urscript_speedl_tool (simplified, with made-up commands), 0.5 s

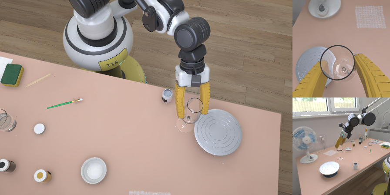R 144 745 258, 10 83 -54, -98 -1 -19, 54. Camera 971, 0 92 39, 100 0 0

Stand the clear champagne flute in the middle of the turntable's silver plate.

speedl(in_tool([0.049, -0.177, 0.047, 0.07, -0.01, -0.10]), a=5)
rq_move(152)
